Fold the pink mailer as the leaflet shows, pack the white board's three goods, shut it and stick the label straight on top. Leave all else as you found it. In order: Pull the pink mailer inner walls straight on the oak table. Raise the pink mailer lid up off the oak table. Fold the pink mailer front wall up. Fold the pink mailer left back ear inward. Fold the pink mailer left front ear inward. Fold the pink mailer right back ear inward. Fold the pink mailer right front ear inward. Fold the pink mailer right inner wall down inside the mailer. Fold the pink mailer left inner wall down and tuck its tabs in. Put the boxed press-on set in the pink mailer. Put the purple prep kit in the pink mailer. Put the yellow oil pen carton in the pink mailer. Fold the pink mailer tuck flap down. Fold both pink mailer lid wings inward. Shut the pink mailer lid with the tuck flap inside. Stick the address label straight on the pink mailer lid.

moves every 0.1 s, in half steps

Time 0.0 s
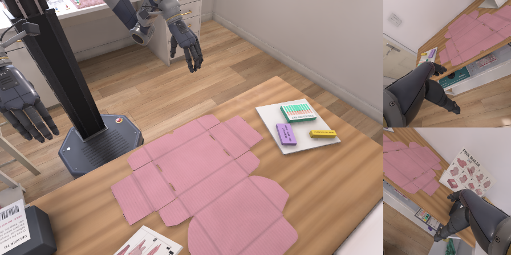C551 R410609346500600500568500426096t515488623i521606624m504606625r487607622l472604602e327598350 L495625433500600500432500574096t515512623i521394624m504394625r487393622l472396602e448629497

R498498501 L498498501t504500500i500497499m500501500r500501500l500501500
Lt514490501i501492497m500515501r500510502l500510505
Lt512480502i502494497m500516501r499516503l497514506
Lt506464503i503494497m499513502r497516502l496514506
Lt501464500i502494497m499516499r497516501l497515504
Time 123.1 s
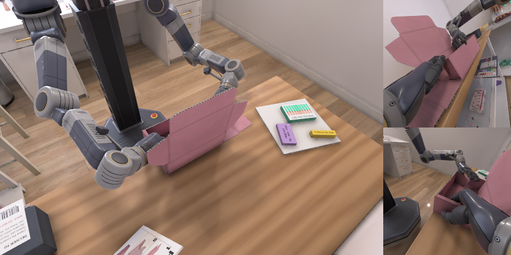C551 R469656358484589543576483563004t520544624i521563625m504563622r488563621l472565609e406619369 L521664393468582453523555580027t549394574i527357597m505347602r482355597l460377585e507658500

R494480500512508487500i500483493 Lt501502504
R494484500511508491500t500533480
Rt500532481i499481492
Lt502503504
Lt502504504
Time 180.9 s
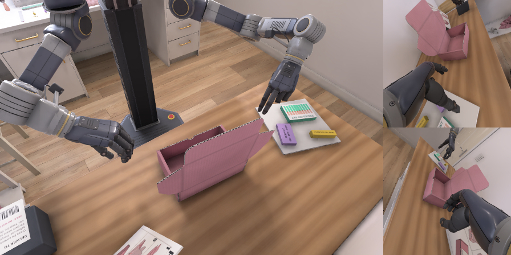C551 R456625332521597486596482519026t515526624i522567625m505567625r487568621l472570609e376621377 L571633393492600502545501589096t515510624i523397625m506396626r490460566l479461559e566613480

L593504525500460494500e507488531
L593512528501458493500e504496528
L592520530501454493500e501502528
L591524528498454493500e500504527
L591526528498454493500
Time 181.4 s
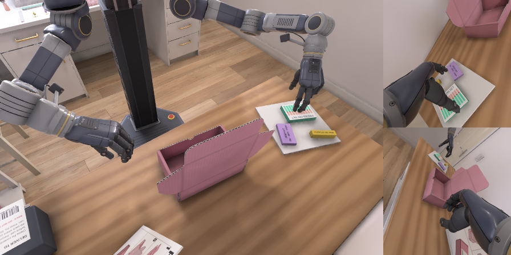C551 R456625332521597486596482519026t515526624i522567625m505567625r487568621l472570609e376621377 L595636400496600501509500600096t515510624i523397625m506396626r490460566l479461559e567612489

L583524527501456493500
L549514515500472494500
L514504505
hold
hold
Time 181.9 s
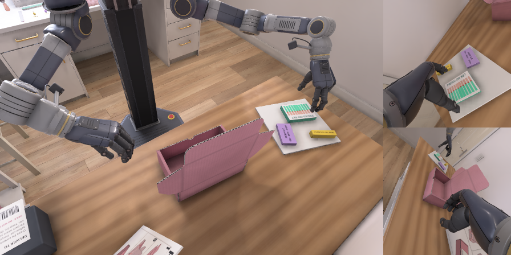C551 R456625332521597486596482519026t515526624i522567625m505567625r487568621l472570609e376621377 L610641404500600500484500599096t515510624i523397625m506396626r490460566l479461559e567613491

hold
hold
L497496500
hold
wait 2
L491530498
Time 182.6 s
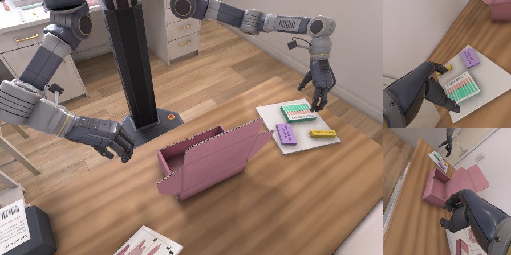C551 R456625332521597486596482519026t515526624i522567625m505567625r487568621l472570609e376621377 L610641404500600500484500599096t515510624i523397625m506396626r490460566l479461559e567613491

L488560495
L490562496
L493550499e493522502
L496542502
L499534501500500500500
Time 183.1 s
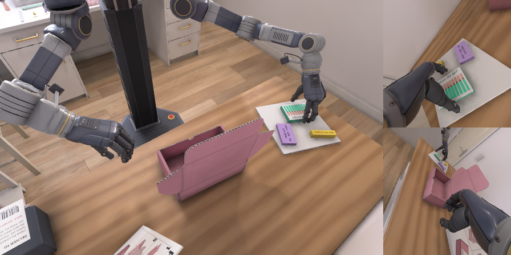C551 R456625332521597486596482519026t515526624i522567625m505567625r487568621l472570609e376621377 L608655403500600500484500599096t515510624i523397625m506396626r490460566l479461559e565621492

L499518501
L499504501
L499500501
Lm500501500
Lt500494501i500506501m500504500
hold
Lt500494500i500505500m500505500
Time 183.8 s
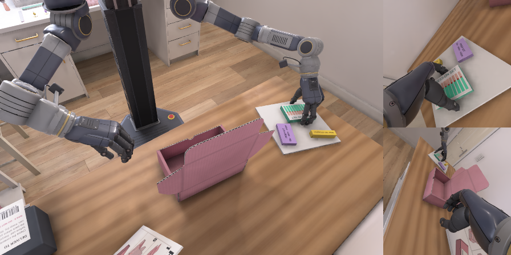C551 R456625332521597486596482519026t515526624i522567625m505567625r487568621l472570609e376621377 L608658403500600500484500599089t515504625i523402626m506398625r490460566l479461559e564622492

Lt500496500i500503500m500505500
Lt500496500i501503500m500505500
Lt500496500i501504500m500505500
Lt500496500m500506501
Lt500496500i500503500
Lt500501500i500499500m500505500
hold
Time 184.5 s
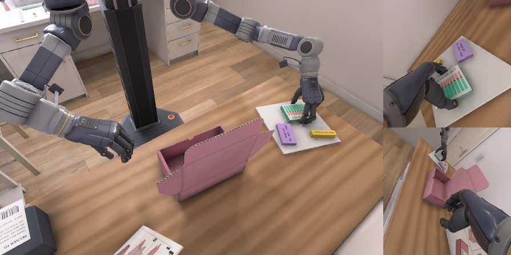C551 R456625332521597486596482519026t515526624i522567625m505567625r487568621l472570609e376621377 L608658403500600500484501599079t515499624i524406626m506404625r490460566l479461559e564622492

Lm500505500
Lm500505500
Lm500505500
Lm500505500
Lt500498500m500501500
Lt500494500i499503500m500503500r500499498l500500499
Lt500489501i499505500m500505500r500500497l500500497
Lt500489501i499505501m500507500r500500497
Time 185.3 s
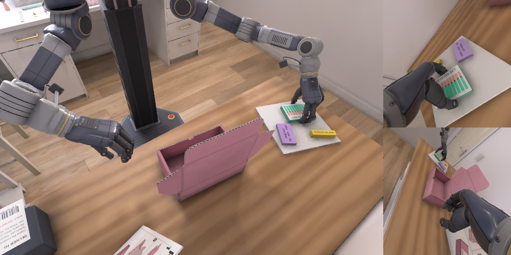C551 R456625332521597486596482519026t515526624i522567625m505567625r487568621l472570609e376621377 L608658403500600500484500599076t515498625i524407625m506407625r490460564l479461557e564622492

Lt500488501i500506501m500509500r500500497l501499497
Lr500500497
Lr500500497l501499498
Lr500500497l500500498
hold
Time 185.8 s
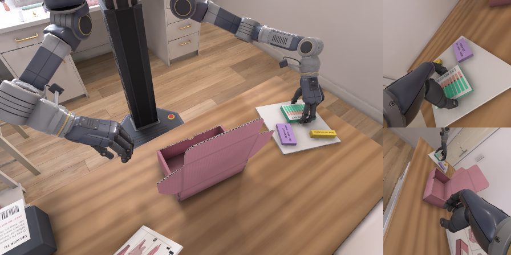C551 R456625332521597486596482519026t515526624i522567625m505567625r487568621l472570609e376621377 L608658403500600500484500599075t515498625i524408626m506408625r490460560l479460554e564622492

L499494501r500499497l500500498
L499464501
L496432499
L480422492500498500500r500499499l500499499
L462430482500496500500e511466494
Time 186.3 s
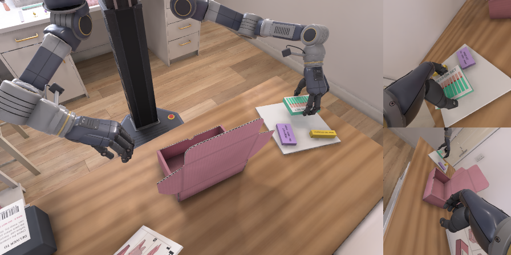C551 R456625332521597486596482519026t515526624i522567625m505567625r487568621l472570609e376621377 L606645401500600500483500599075t515498625i524408626m506408625r490459557l478459552e566617491

L436454466500494500500e507480493
L413478456500492500500r500499499l500499499e502496486
L404488451500492500500e499502480
L404488451500492500500e500498470
L403490449501492501500e500494462
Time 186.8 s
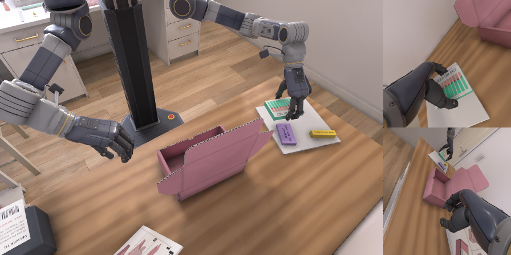C551 R456625332521597486596482519026t515526624i522567625m505567625r487568621l472570609e376621377 L582639389500600500476500597075t515498625i524408626m506408625r490458556l478458551e567615488

L404488451499492501500e498494455
L404488451499492501500e496492451
L404488451500492500500e494486441
L406488449500492500500e491482432
L404490451500492500500e487480428
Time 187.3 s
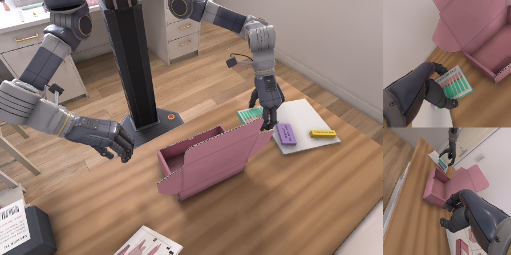C551 R456625332521597486596482519026t515526624i522567625m505567625r487568621l472570609e376621377 L555636374500600500468500595075t515498625i524408626m506408625r490458556l478458551e565612473

L404492451500490500500e481482426
L404492451500490500500e474484422
L403494452500492500500e468486422
L403496452499492501500e461484421
L404496451500492500500
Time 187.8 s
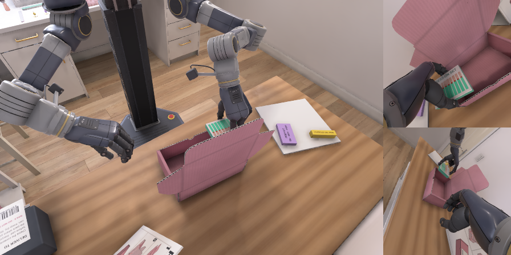C551 R456625332521597486596482519026t515526624i522567625m505567625r487568621l472570609e376621377 L528635360500600500460500592075t515498625i524408626m506408625r490458556l478458551e558607452

L406496452500492500500
L404496454499490499500
L410498456499492499500e437484432
L445498474e460484458
L484498494499498501500
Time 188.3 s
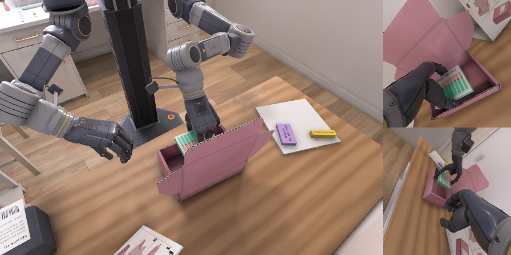C551 R455626332521597486596482519026t515526624i522567625m505567625r487568621l472570609e376621377 L508635349501600500454500589075t515498625i524408626m506408625r490458556l478458551e543603434

hold
hold
hold
hold
hold
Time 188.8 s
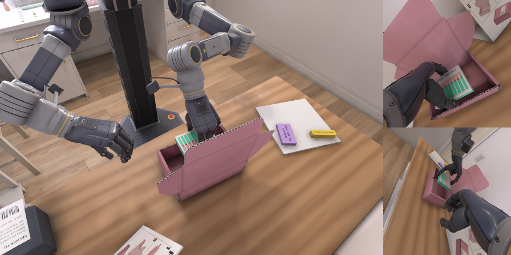C551 R455625332521597486596482519026t515526624i522567625m505567625r487568621l472570609e376621377 L508635349500600500454500589075t515498625i524408626m506408625r490458556l478458551e543603434

L503500506
hold
L503498503
hold
hold
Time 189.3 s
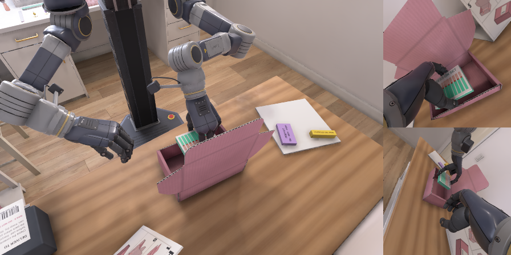C551 R455625332521597486596482519026t515526624i522567625m505567625r487568621l472570609e376621377 L508635350500600500454500589075t515498625i524408626m506408625r490458556l478458551e543603434

L511522485
L518548471
L515564478
L507570493
L501570501e498534509
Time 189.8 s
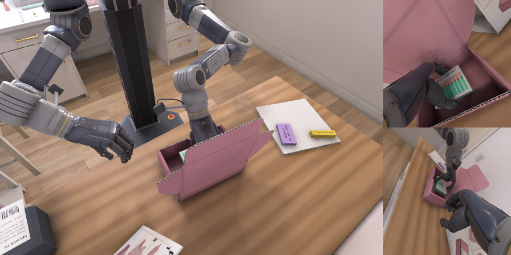C551 R455625332521597486596482519026t515526624i522567625m505567625r487568621l472570609e376621377 L511650345500600500454500589075t515498625i524408626m506408625r490458556l478458551e542610434

L502562504e499524507
L502546504
L501528501
L501512501
hold
